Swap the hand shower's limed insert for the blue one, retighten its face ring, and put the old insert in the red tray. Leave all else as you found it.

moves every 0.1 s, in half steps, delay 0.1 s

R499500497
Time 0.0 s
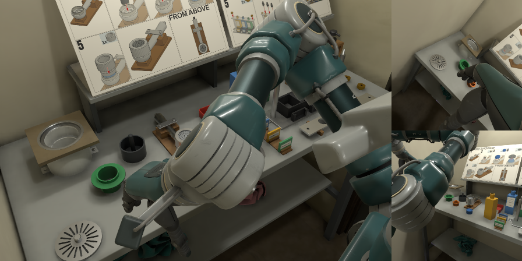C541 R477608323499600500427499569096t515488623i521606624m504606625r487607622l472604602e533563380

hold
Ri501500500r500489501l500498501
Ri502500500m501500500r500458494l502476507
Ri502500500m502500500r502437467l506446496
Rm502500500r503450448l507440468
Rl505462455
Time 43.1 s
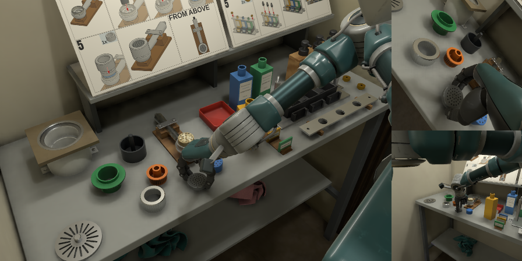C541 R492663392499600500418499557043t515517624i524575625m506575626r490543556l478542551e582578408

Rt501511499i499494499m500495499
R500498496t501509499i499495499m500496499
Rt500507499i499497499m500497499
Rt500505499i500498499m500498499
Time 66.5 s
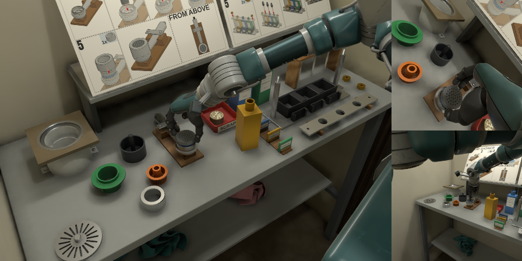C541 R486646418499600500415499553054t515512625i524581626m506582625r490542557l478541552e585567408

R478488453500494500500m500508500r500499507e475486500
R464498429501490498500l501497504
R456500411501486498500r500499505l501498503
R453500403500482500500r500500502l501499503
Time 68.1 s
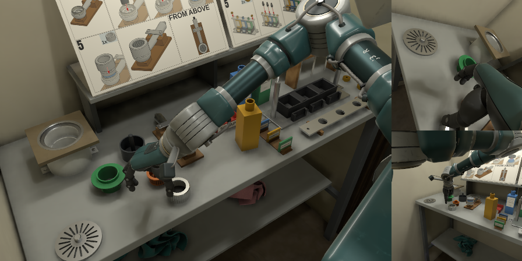C541 R466653378499600500404499530075t515502625i524591626m506592625r490540566l478539560e557570406

R503488499500514500500
R506476501500532500500
R512470502501550498500
R520474504501562498500
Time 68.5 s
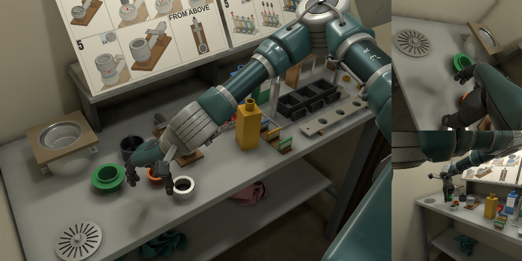C541 R466650379499600500410499543075t515502625i524591626m506592625r490540566l478539560e557570406

R526482507501570498500
R529490509501574498500
R530498512501574498500
R530502512501574498500e463506488
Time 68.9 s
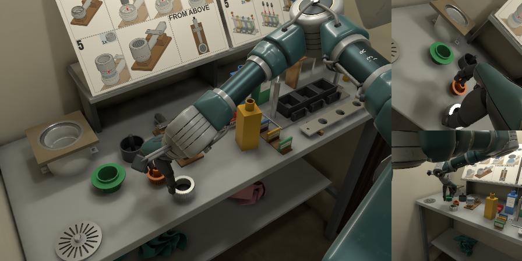C541 R472647381499600500440499580075t515502625i524591626m506592625r490540566l478539560e553570405

R531508510501574498500
R529510509502572497500
R524518506502564497500
R518522505501554498500
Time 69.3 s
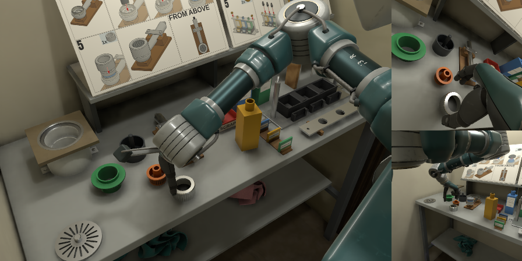C541 R477648384499600501487499599075t515502625i524591626m506592625r490540566l478539560e547572403

R511524501501542498500
R504520500500528500500
R502512497500514500500
hold
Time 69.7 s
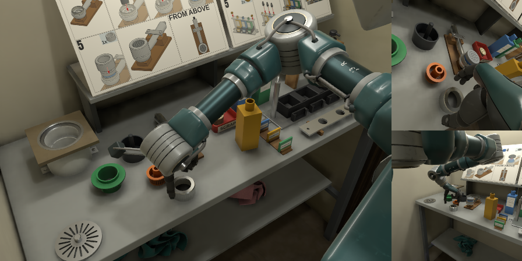C541 R479653385499600501513499599075t515502625i524591626m506592625r490540566l478539560e542577402

hold
R499500497
hold
R495494502500502500500
R487484511500504500500
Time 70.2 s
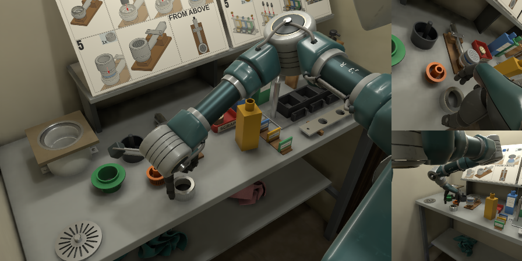C541 R479653385499600501514499599075t515502625i524591626m506592625r490540566l478539560e541577401

R474480527500508500500
R458488543500512500500
R450498548500512500500
R455508544500512500500
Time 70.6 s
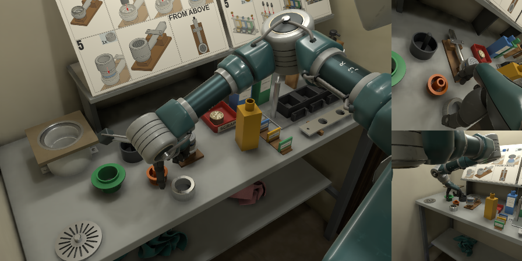C541 R473651392500600501520500598075t515502625i524591626m506592625r490540566l478539560e540576401

R468516533500508500500
R481520517502506501500
R492518507
hold
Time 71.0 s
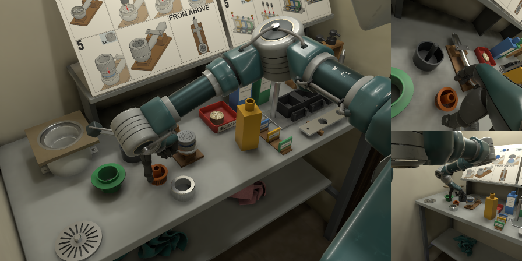C541 R467654398500600501526500597075t515502625i524591626m506592625r490540566l478539560e535579399

hold
R500498496500500500500
hold
R501502498
R502518497
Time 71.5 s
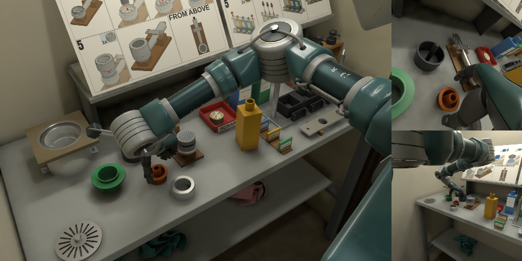C541 R467655398500600501526499597075t515502625i524591626m506592625r490540566l478539560e535579398

R505536496
R505542496
R501534498
R501520498
